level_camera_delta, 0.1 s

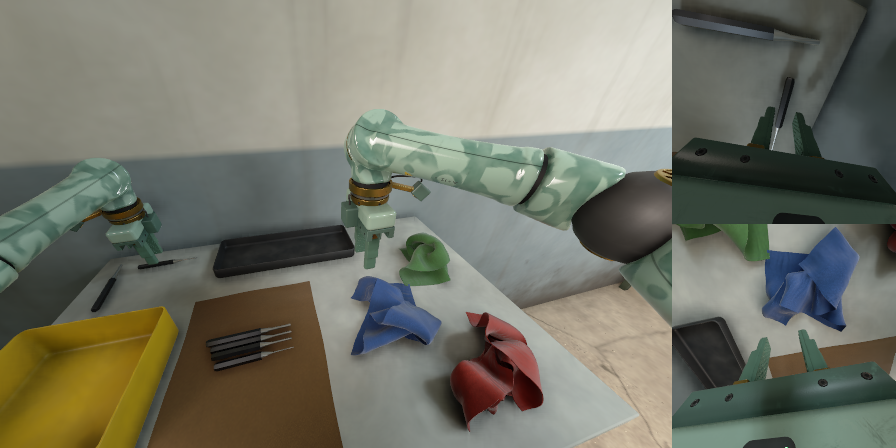R 56 280 343, 0 100 1, 26 1 -97, 40. L -461 363 443, -4 99 13, -29 -14 95, 26. Base. Head 0 32. Camera 1244, 0 52 85, 100 0 0

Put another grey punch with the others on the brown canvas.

R500500500 L500506501498500499500 E499500
